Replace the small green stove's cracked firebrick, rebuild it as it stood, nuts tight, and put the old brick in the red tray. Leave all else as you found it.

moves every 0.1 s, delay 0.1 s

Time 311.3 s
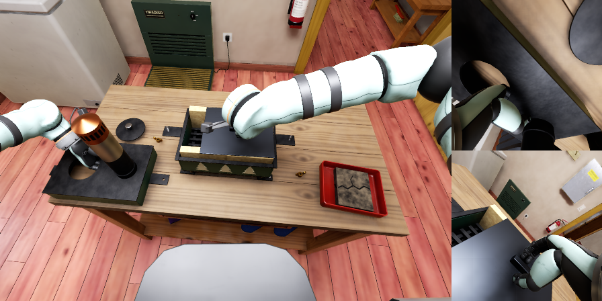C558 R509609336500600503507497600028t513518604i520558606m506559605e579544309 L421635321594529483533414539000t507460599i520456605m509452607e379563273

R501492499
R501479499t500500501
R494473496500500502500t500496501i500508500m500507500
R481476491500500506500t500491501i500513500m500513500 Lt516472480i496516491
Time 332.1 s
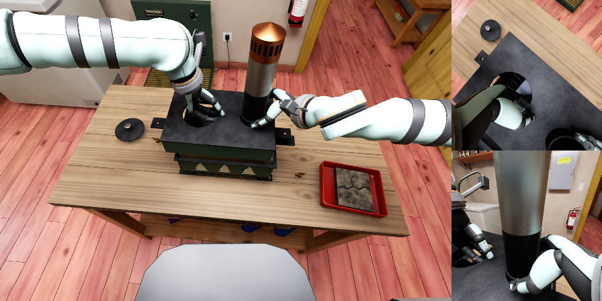C559 R518594333431572506508499600051t512508605i520572606m505572605e616554284 L498597335581558492558419495000t513462602i521452606m506453606e412535303

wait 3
R499496498
hold
R499495498
R499494498 L499494497
hold
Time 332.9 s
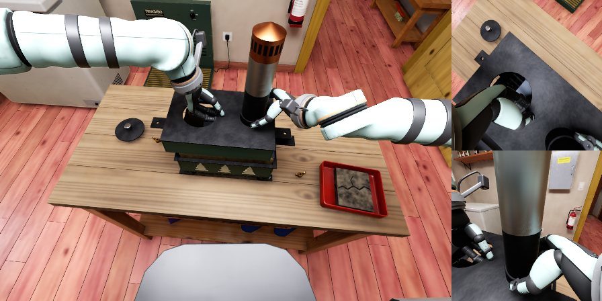C559 R518594333431572506508500600051t511508605i520572606m504572605e616554284 L498597335581558492558419495000t513462602i521451607m506452606e412535303

hold
L500495498
R501495498 L501495498
R502495498 L502495498
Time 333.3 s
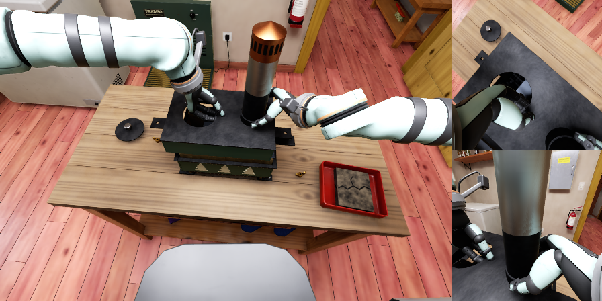C559 R518594333431572506508500600051t511508605i519572606m504572605e616554283 L498596335581558492558419495000t513462602i521451607m506452606e413535303

R503496497 L503495497
R503496497 L504495497t505474484i494524489m498519488e507495502
R504496498 L504495497e507494502
R504496498 L504495498e507495502
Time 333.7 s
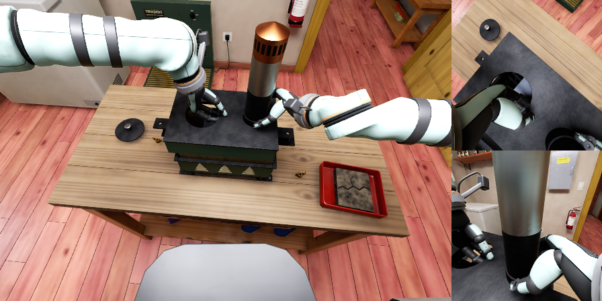C559 R519594333431572506508500600051t511508605i519572606m504572605e617554282 L500597335581558492558419495000t513462602i521451607m505452606e414534304

R503496497 L504495498
R503496498 L503495498
R502496498 L502495497
R501496498 L500492497
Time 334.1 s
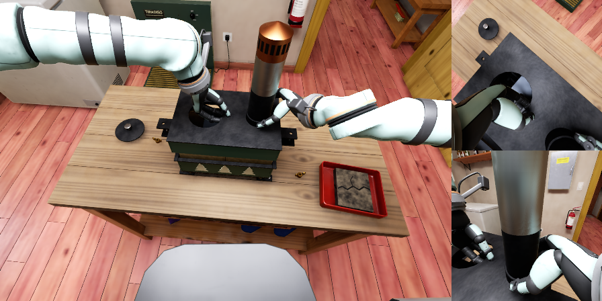C559 R521594333431572506508500600051t511508605i519572606m504572605e619553281 L502597335581558492558419495000t513461602i521451607m505452606e416533304

hold
L499494498
hold
Lt504475485
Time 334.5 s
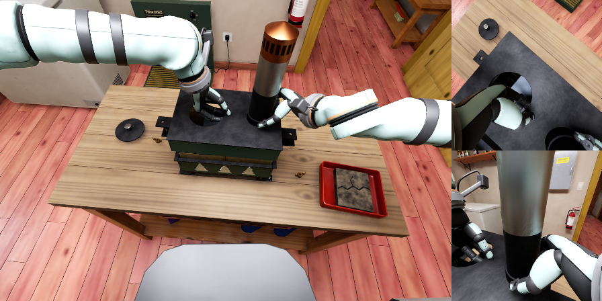C559 R522594333431572506508500600051t511508605i519572606m504572605e619552281 L502596335581558493558419495000t513461602i521451607m505452606e416533304

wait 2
L499495497
R499497497 L499496497
R499498497500500499500 L499497497501501500500
L499497497
R498497498500500499500 L499497498501500499500
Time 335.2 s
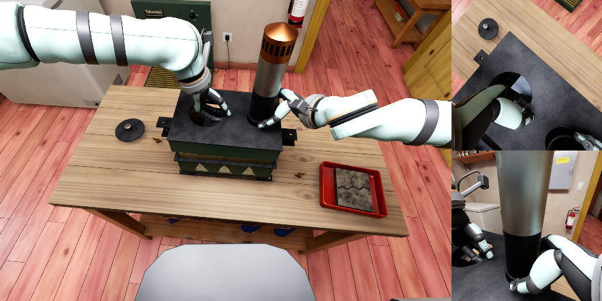C559 R522594333431572506508500600051t511508605i519572606m504572605e619553281 L502597335581558492558418495000t513461602i521451607m505452606e416533304

R498498497501501499500 L498498497
R498498497501501499500 L498498497501500499500
R499498497500500499500 L499498497
R499497498500500499500
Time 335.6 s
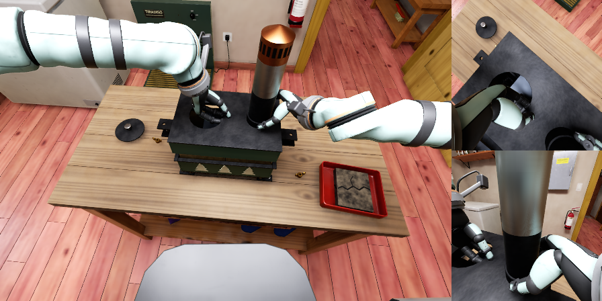C559 R522595333432573507509499600051t511508605i519572606m504572605e618553281 L502598335583556493556417494000t513461602i521451607m505452606e415535304

R499497498 L499496498500501500500
hold
hold
hold
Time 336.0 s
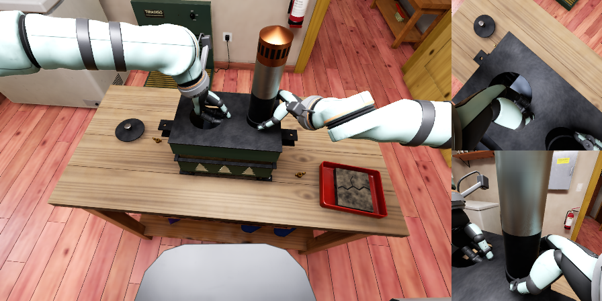C559 R522595333433574507509499600051t511508605i519572606m504572605e618553281 L502598335583555492555417495000t513461602i521451607m505452606e415535304

L499495497
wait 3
R499498498t507532493i498485498m501486498 L499497498
R499499498 L499498498
R499500498 L499499498
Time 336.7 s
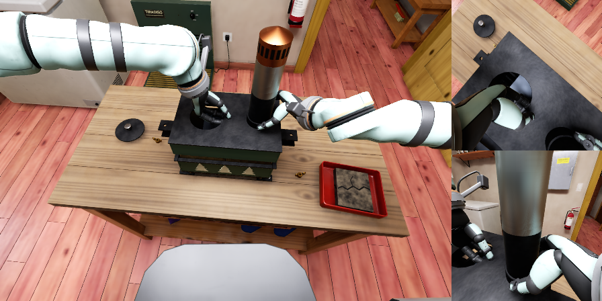C559 R522596333433574507509499600051t511508605i519572605m505572605e618553281 L502599335583555492555417494000t513461602i521451607m505452606e415535304

R499500498 L499499498
R499500498 L499499497
R499500498 L499499497t504476485i493525488m499520487
R499501498 L499499497
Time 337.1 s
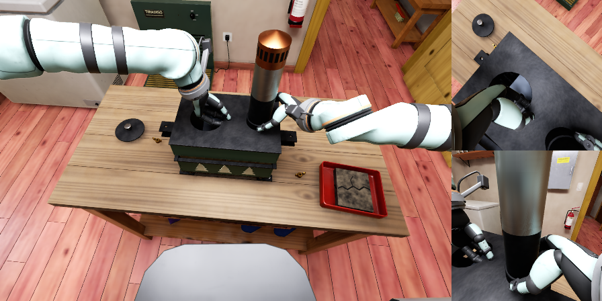C559 R522597333433574507509499600051t512508605i518573605m505572605e618555281 L502601335583555492555417494000t513461602i521451607m505452606e415537304

L499500498
R499500498 L499500498
R499501498 L499501497
R500502498 L499501497
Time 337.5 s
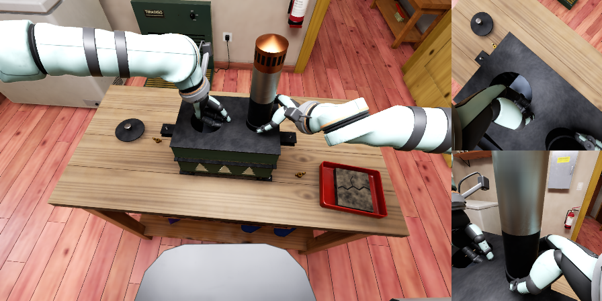C559 R522599333433574507509499600051t511508605i518573605m505572605e618556281 L502602335583555492555417495000t513461602i522451607m505452606e415538304

R499502498 L499501498
R499502498 L499501498
R499501498 L498500497
R499499498 L498499497
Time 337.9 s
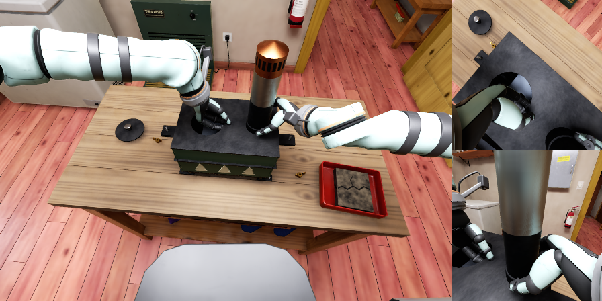C559 R522601333433574507509499600051t512508605i518573605m505572605e618558281 L502605335583555492555417494000t513462602i522451607m505452606e415539305

L499498498501500501500
L499498498
hold
R500497499500500500500 L498495499500500500500
hold
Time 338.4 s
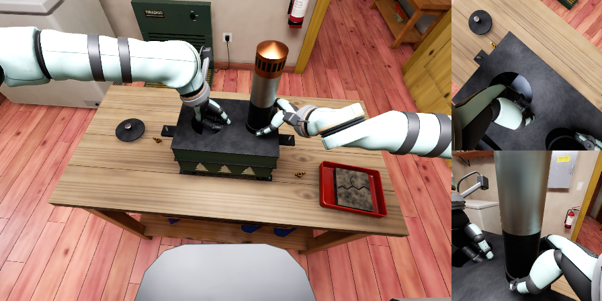C558 R522602334433574507509499600051t512508605i519573605m505572605e618558281 L502605335583555492555417494000t513462602i522452606m505453606e415540305

hold
hold
R500496498500500500500 L498495498500500500500
hold
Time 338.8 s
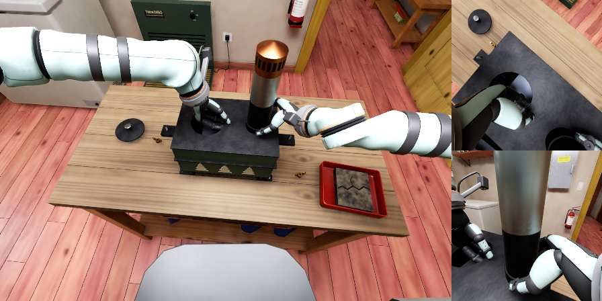C558 R522601333433574507508499600051t512508605i519573605m505572605e618558281 L502605335583555492554416495000t513462602i522452607m505453606e415540305

hold
Rt505532493m500486497
Rt504530494i499485499 Lt504476486i493523489m498518488
R499498498t502515499i500493500m500493499 L500498498t502488495i497512496m499509495
Rt501500500i500501500m500500501 Lt500501500i500501500m499500500
Rt501499500m500501500 Li500499500m499499500
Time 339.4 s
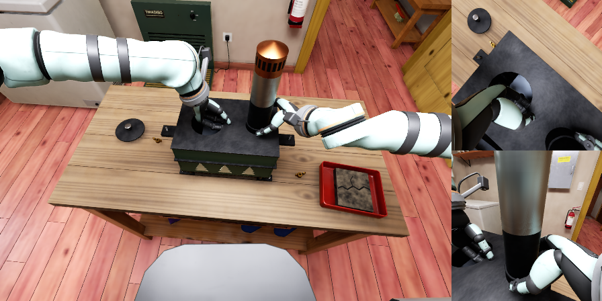C558 R522601334433574507508498600053t512507605i519573605m505573606e618558281 L502605336584554492554416495000t513463602i522450607m505452606e415540305

Rt501499500i500501500m500501500 Lt500501500i499499500m500499500
Rt501498500i500502500m500502500 Lt500502500i499500499m500499499
Rt500497500i500503500m500503500 L499499498t500503500i499499499m500497499
Rt501490499i500509500m501509499 Lt500511501i499494498m500493499
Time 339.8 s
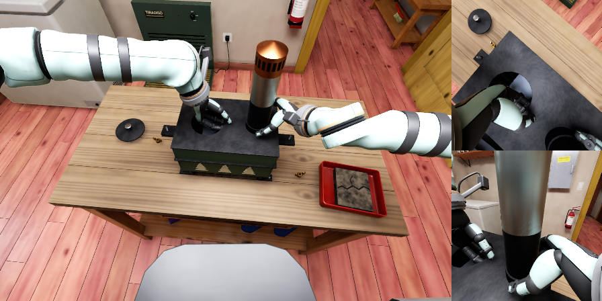C558 R522601334433574507508499600058t512505605i519576605m505575606e618558282 L502605336583555492554416495003t513465602i522448607m505450606e415540305

Lt500512502i499494498m500494499
Rt500495500i501503500m500504500 Lt500508502i499497499m501495499
Rt500499500i501498500m500499500 Li499501500m501500500
R503499499502500504500t500499500i501499500m500500501 L498499500500500502500m500501500
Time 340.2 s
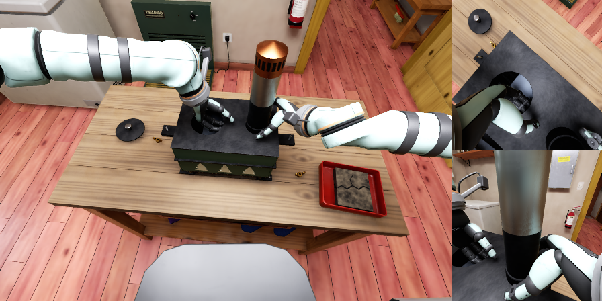C558 R522601334433574507508499600073t512497604i519583605m505582605e618558282 L502605336583555492555416495019t513475604i520443605m505443605e415540305

R507499499505500510500t500499500m500501500 L497499500501499504500t500501500i500501500
R513496498506500512500m500501500 L495497499501499504500
R517492497505500509500 L491493499500500502500
R519488496503500505500 L487485500t500501500
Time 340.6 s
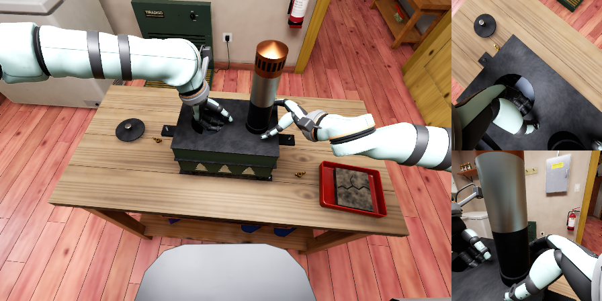C558 R526600334424564511509493599074t512496604i520582605m505583605e621562275 L500605336581559493558419495019t513476604i520445605m505444605e416538305

R519486496t500502500i500499500 L486476500t500501500i500499500m500499500
R525489492499500496500t500507500i500494500m500494500 L480475501503500501500t500507500i500493500m500494500
R533496484498500489500t500513500i500488500m500489500 L469480503507501502500t500507500i500493500m500493500
R537501478498501485500t500513500i500488500m500488500 L459485504511502503500
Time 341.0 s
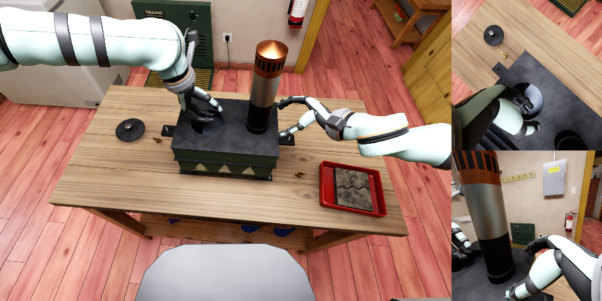C558 R537596331425565511509493599066t513500604i520578605m505579605e628554267 L492596337580560495559420492026t513480604i520441605m505441605e410533302

R538504476497501483500t500513500i500488500m500488500 L452490505515503504500
R533509478497500483500t500511500i500489500m500488500 L448493506517503505500
R526515482497500483500t500504500i500498500m500498500 L448494506518503505500
R518520487496501482500t501514498i499494499m500494498 L449496507518503505500
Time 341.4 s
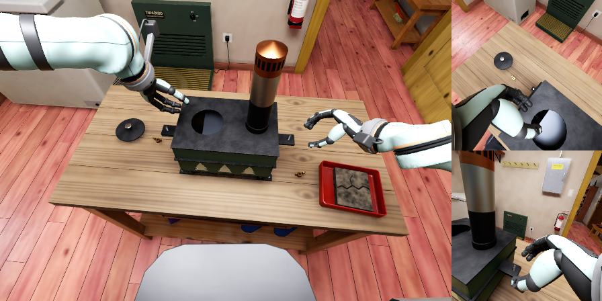C558 R553601322443582509508494600036t512515604i520563605m505564606e632540256 L470592341576565506563428471033t513483604i520438605m505437605e395529293

R510523492496501482500t500502500i500497500m500497500e498504512 L451498507517503505500
R504527496497500483500t500505499i500495499m500495499 L453503508517503505500
R500530498497500483500t501514496i499490498m500490498 L456508509518503505500
R499532499497501482500t500498500i500501500m500499500 L460515510518503505500
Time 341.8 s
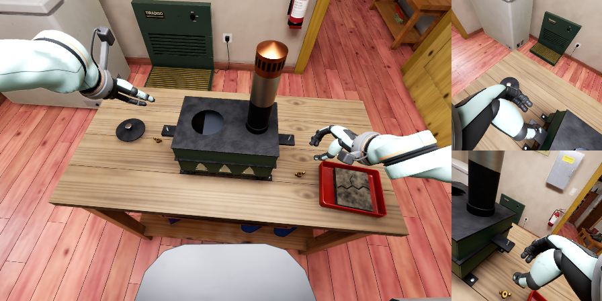C558 R558615319470595505508498600021t513524603i520557604m505559604e631545262 L447594345571566522566446448033t513484604i520438605m505437605e379531275

R498532500497501482500t500494501m500502501 L463522512518503505500
R497532500497501483500i501505501 L466528513518502505500
R497532499497501484500 L470534514518502504500
R498528499499500488500 L473538515518503504500e494544491
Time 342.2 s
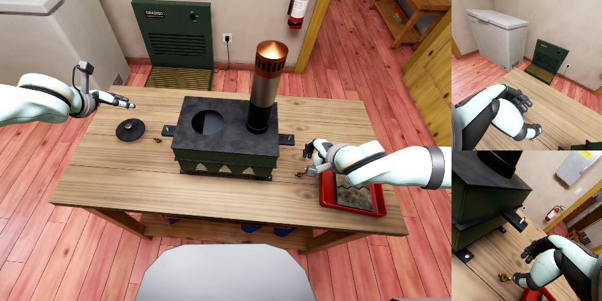C558 R558628319492600501509500600028t513519604i520560605m505560605e626555271 L433604351568564535567465435033t513484604i520438605m505437605e375537269

R500522499500500495500 L474540515518503505500e496556488
R500514499 L474541515519502504500e500567482
R500505498 L474541515519502504500e507576477
L477539511515501504500e514572477
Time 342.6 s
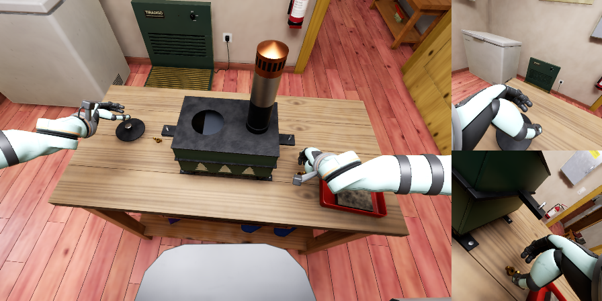C558 R558637319500600500509500600030t513518604i520560605m505560605e622564275 L420624360566556549564492424033t513484604i520438605m505437605e374568261

L484535506510500502500e519560481
L493524503e516540488
L498510501502498500500e509519496
hold
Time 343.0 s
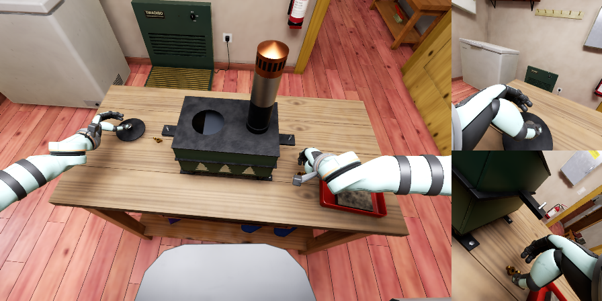C558 R558637319500600500509500600030t513518604i520560605m505560605e622564275 L416635361566553553563499423033t513484604i520438605m505437605e379583256

hold
L501498499
hold
hold
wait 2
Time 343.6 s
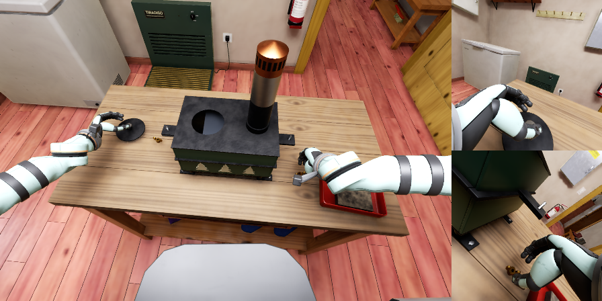C558 R558637319500600500509500600030t513518604i520560605m505560605e622564275 L415635362565553555564500424033t513484604i520438605m505437605e380585256

hold
L501498499
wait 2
L501500499
L502507499
L502514498
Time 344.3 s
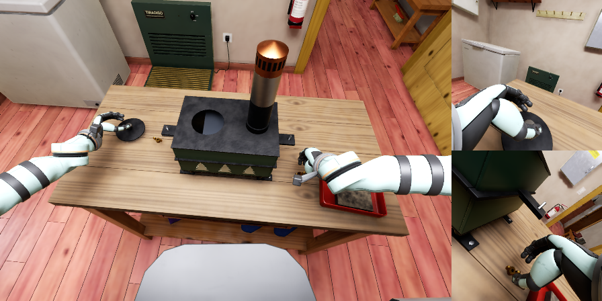C558 R558637319500600500509500600030t513518604i520560605m505560605e622564275 L416637362565553555564500424033t513484604i520438605m505437605e381586256

L502516497
L501514498
L501508499
hold
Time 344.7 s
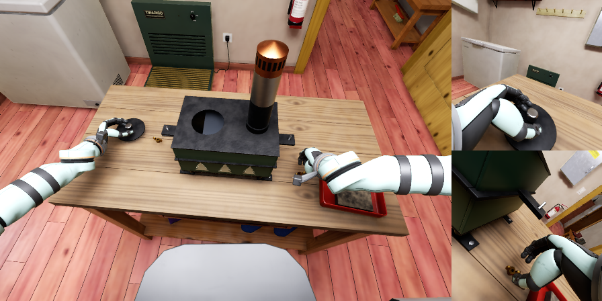C558 R558637319500600500509500600030t513518604i520560605m505560605e622564275 L416642361565553555564500423033t513484604i520438605m506438605e384591255

hold
Lt500497500i500502500m499502501
R500499500 Lt500495500i500504500m499504500
Lt500495500i500504500
Lt500496500i500504500m499505500
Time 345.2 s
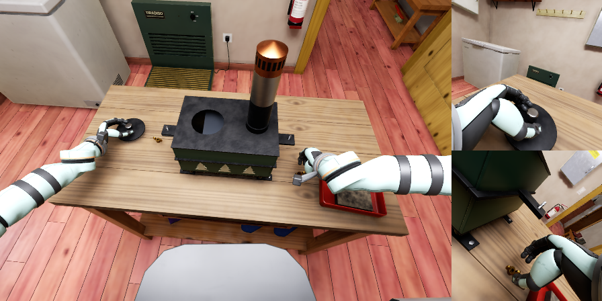C558 R558637319500600500509500600030t513518604i520560605m505560605e622564275 L416643362565553555565501424029t513480604i520440605m506438605e384592255

Lt500496500i500504500
Lt500496500i500504500
Lt500496500i500504500m499505500
Lt500497500i500499500
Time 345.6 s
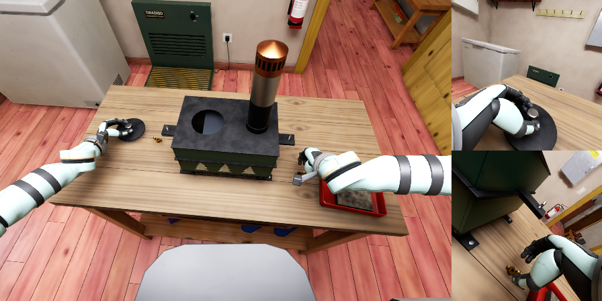C558 R558637319500600500509500600030t513518604i520560605m505560605e622564275 L416643362565553555565501424021t513476604i520444605m506440605e384592255

Lt500501500m499505500
Lm499506500
hold
Lt500501500m499506500
Lm499507499
Lm499507499
Lt500499500m499503499
Lt501491498i499504499m499506498
Lt501483495i499508498m499510496
Lt502479492i498510497m498513494
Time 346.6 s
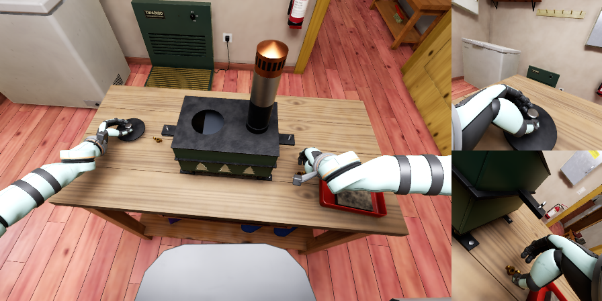C558 R558637319500600500509500600030t513518604i520560605m505560605e622564275 L416642362565553555564501424016t513474604i520445605m506444606e384592255

Lt502481493
L501498499i499510497
L500496498m499512495
L500491499
L500486499t502484494i499507498m500510496
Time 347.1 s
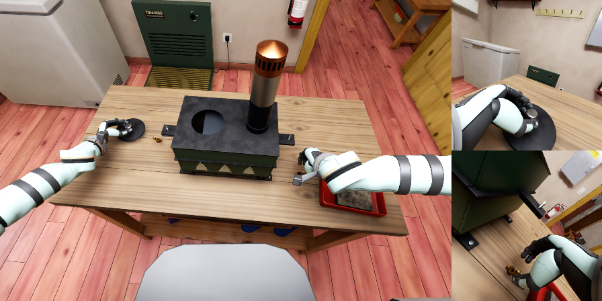C558 R558637319500600500509500600030t513518604i520560605m505560605e622564275 L416642361565553555564500424015t512473604i520445605m505445605e384591254

L500488499t503482493i499508498m500511496
L501492498t503481493
hold
Li498509497
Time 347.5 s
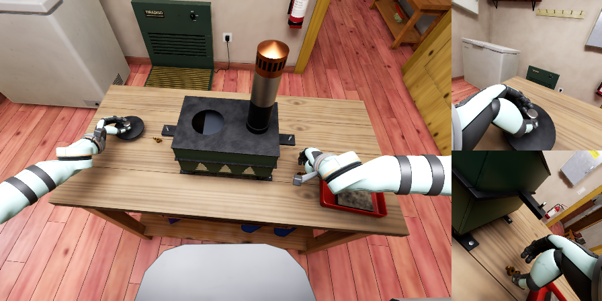C558 R558637319500600500509500600030t513518604i520560605m505560605e622564274 L417639361565553555564500424015t512473604i520446605m506445605e382588255

L500495499500501500500
L500479499500502500500
L500462499500503500500e486476502
L500455499501504500500e485470502
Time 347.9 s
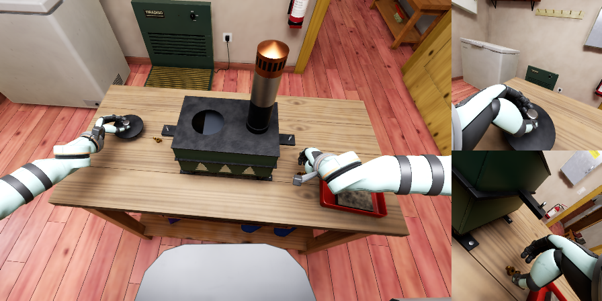C558 R558637319500600500509500600030t513518604i520560605m505560605e622564274 L417635361566553554563500423015t511474604i520446605m506445605e380585255

L500454499501504500500
L501454499500504500500
L503454498500504500500
L508456496500505500500
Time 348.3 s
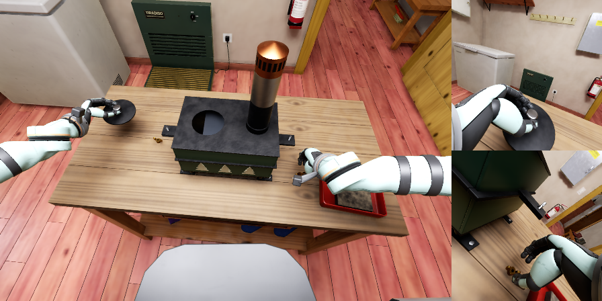C558 R558637319500600500509500600030t513518604i520560605m505560605e622564275 L417617361568553550559500419015t511474604i519446605m506445605e373570256

L515459494500506500500t505481493
L525465490500506500500
L535472487500507499500
L541482485501507499500e502494508
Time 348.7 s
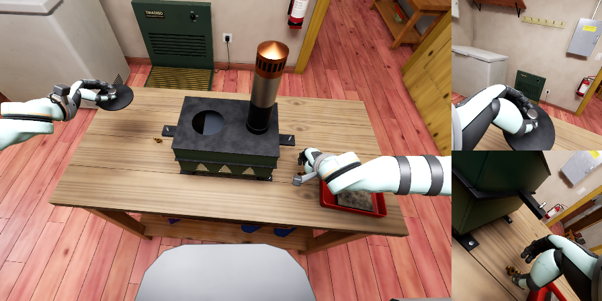C558 R558637319500600500509500600030t513518604i520560605m505560605e622564275 L425599358573553543551500414015t512474604i519446605m506446605e370555258

L543490483501507500500
L544494483500507500500
L544496483500507500500
L544496483500506500500
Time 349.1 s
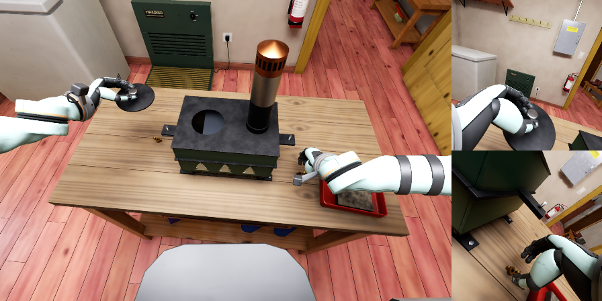C558 R558637319500600500509500600030t513518604i520560605m505560605e622564274 L445595351577553536542500409015t512474604i519446605m506446605e372557262

L544496483500506500500
L544496483500507500500e512514518
L544496483500507499500e514514519
L544496483500506499500e516515520
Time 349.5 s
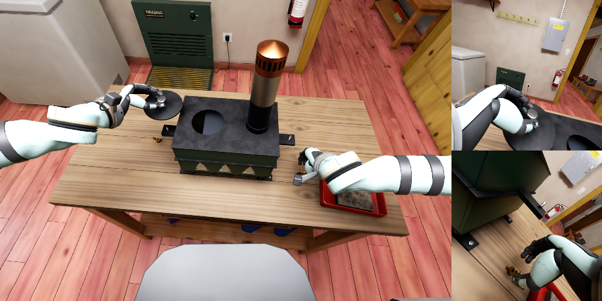C558 R558637319500600500509500600030t513518604i520560605m505560605e622564274 L462595344579553529535500406015t512474604i519446605m506446605e376562267

L543496484501506500500e519516521
L536499487501505500500e518516518
L528502491500503500500e517516514
L522505494e516515511
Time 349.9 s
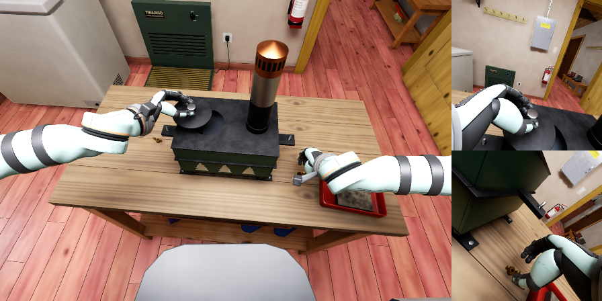C558 R558637319500600500509500600030t513518604i520560605m505560605e622564274 L482595338582553522526500403015t512474604i519446605m506446605e385572277

L516505496e513513508
L509502498e508508505
Le503502502
hold
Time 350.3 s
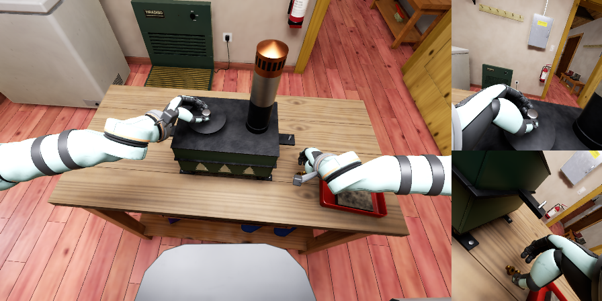C558 R558637319500600500509500600030t513518604i520560605m505560605e622564274 L488597337582553522526500403015t512474604i519446605m506446605e388575279

hold
L499498498
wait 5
L499497498
hold
L499498499
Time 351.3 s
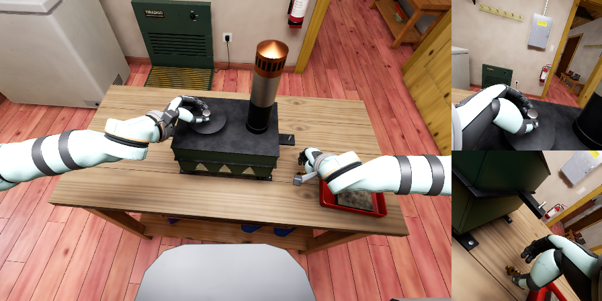C558 R558637319500600500509500600030t513518604i520560605m505560605e622564274 L488597337582553522526500403015t512474604i519446605m506446605e388575279

L499498499
hold
L499499498499500499500
L500501499496500497500
L500503499496500496500
L499503499498500498500
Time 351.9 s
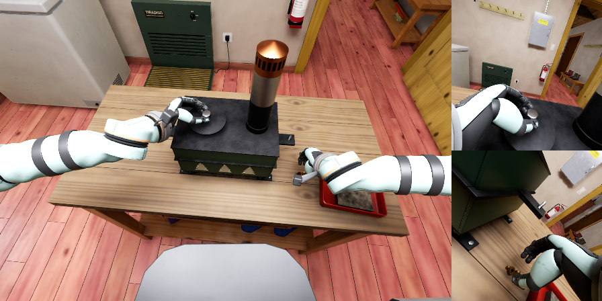C558 R558637319500600500509500600030t513518604i520560605m505560605e622564274 L488599337583551520525495403015t512474604i519446605m506446605e388576278

L499503499
L500503498
L500502498
hold
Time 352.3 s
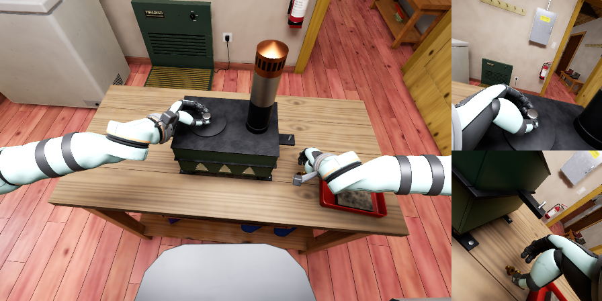C558 R558637319500600500509500600030t513518604i520560605m505560605e622564274 L488601337584551519525494403015t512474604i519446605m506446605e388577278

L499500499
hold
hold
hold
L499498499500500500500
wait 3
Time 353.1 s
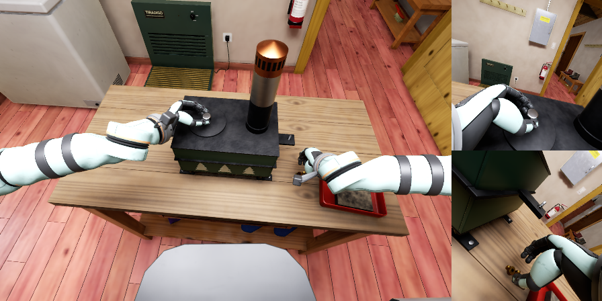C558 R558637319500600500509500600030t513518604i520560605m505560605e622564275 L487601337584551519525495403016t512474604i519446605m506446605e388577278

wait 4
Lt503486495i499506498m499507498
Lt501496499i500502500m500502500
Lt500501500i500499500m500499500
Lt500501500i500499500m500498500
Lt500501500i500498500m500498500
Lt500502500i500497500m500498500
Lt500507500i500494500m500494500
L500499499t501508500i500494500m500492499
Lt501506500i500496500m499492499
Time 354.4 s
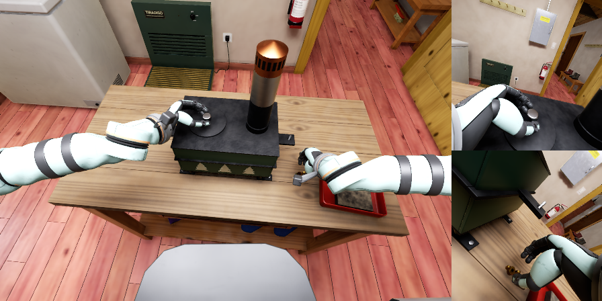C558 R558637319500600500509500600030t513518604i520560605m505560605e622564275 L487601337584551519525495403027t512480604i520440605m506441605e388577278

Lm499494500
L498496499
L492488500
L484481502499500501500t500498500i500502500m500501500
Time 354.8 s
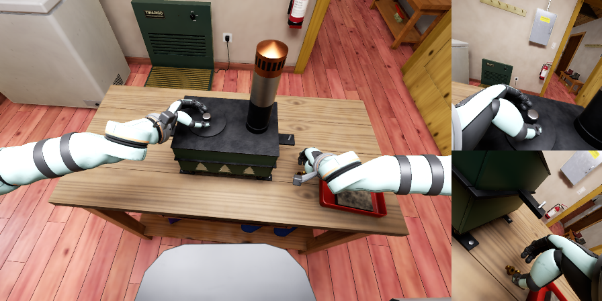C558 R558637319500600500509500600030t513518604i520560605m505560605e622564275 L487600337584551519525495403035t513484604i520438605m505434605e388577278

L473482506499502507500m500504500
L466487510500504512500i500501500
L462491512500505515500m501500500
L459493513499506517500t500493499i500503500m500502500
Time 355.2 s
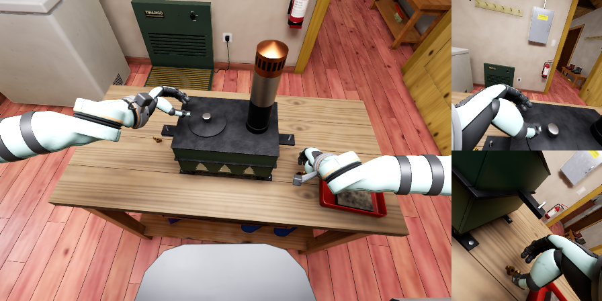C558 R558637319500600500509500600030t513518604i520560605m505560605e622564275 L472594341576564515521497402031t513482604i520439605m505437605e379558276

L460495514499506517500t499500500i500500501e492456495
L462498513500505517500t500495499i500502499m500503499e496464496
L466503511500505517500t500503500i500499500m500501500e499477498
L471510509499506517500
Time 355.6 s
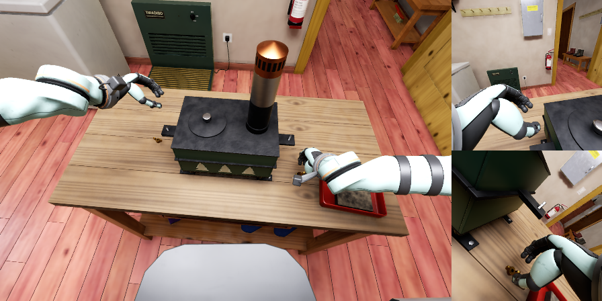C558 R558637319500600500509500600030t513518604i520560605m505560605e622564275 L456594346560579509514501401026t513479604i520441605m505439604e377544274

L478517507499506518500t500503501
L483523506500506518500
L489530504500506518500
L493536501499505517500
